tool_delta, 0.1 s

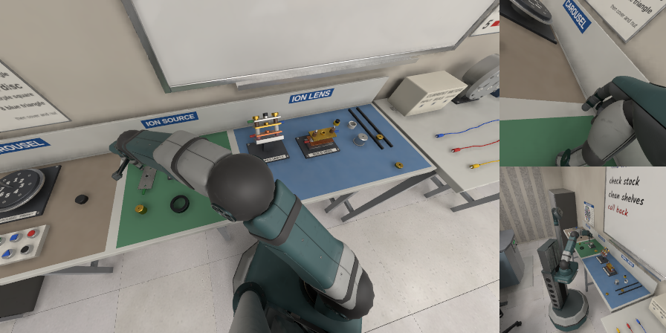R -441 522 349, -18 98 11, -84 -21 51, 49, tips 16 3 124, 15 91 126, 6 43 74. Base. Head 23 58. Camera 547, 0 85 53, 100 0 0

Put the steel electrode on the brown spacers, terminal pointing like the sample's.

R501496485504500500501t500499500i500500499m500500499 B500500500
